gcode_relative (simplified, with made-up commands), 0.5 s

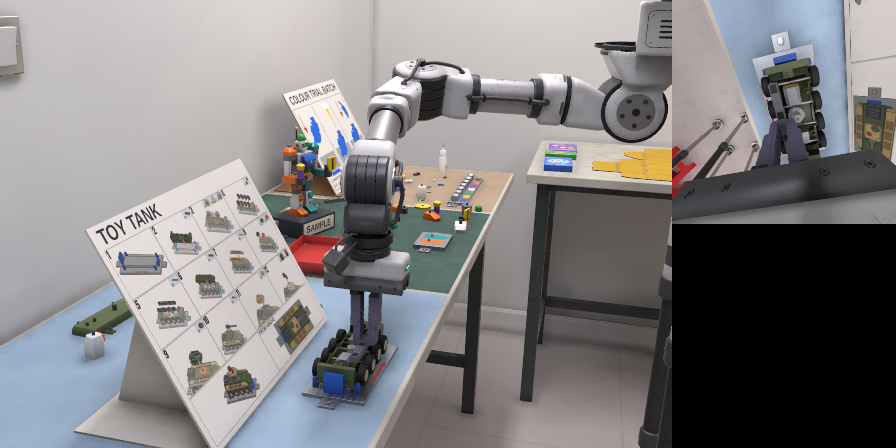R 559 460 60, 0 0 -100, 100 3 0, 10. Base. Camera 254 1427 520, 33 -90 -28, -94 -34 1

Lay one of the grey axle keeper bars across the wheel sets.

G91 G1 X0.3 Y-0.7 Z-9.4 A0.0 B0.0 C0.0 S8.7
